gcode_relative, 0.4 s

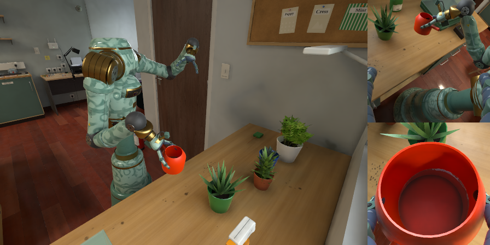R 271 -287 1071, 65 -2 -76, -25 -95 -19, 76, tips 0 -44 97, 0 43 97. L 322 63 1315, -15 -81 -56, -94 -5 33, 83, tips 0 50 96, 0 -49 97. Camera 321 -798 1441, -2 91 -42, 100 2 0

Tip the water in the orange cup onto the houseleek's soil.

T1 G91 G1 X62.3 Y9.0 Z43.6 A15.1 B5.7 C2.2 S61.1
T1 M100 (thumb) 0.0 -1.3 -1.0
T1 M100 (index) 0.0 -1.0 0.0
T2 G91 G1 X0.2 Y-0.7 Z0.0
